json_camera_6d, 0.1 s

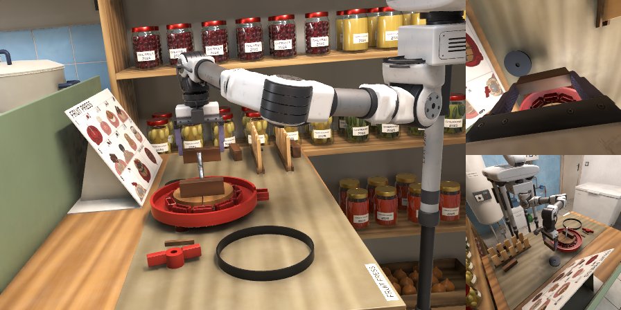R -84 -17 1229, 8 96 27, 100 -9 3, 99. Base. Camera 432, -8 -96 -27
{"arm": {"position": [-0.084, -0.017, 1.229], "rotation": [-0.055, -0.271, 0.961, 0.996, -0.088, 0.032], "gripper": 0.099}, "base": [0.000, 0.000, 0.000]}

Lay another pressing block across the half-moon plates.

{"arm": {"position": [-0.080, -0.003, 1.173], "rotation": [-0.046, -0.272, 0.961, 0.996, -0.086, 0.023], "gripper": 0.089}, "base": [0.000, 0.000, 0.000]}
